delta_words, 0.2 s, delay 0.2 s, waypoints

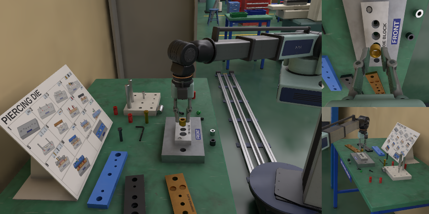R 57 442 763, 0 100 1, 100 0 -8, 23. Base. Camera 556, -2 46 89, 100 4 0

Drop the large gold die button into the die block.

R right 1 down 22 near 12 tipnear 1 cw 1 close 8 B500500500
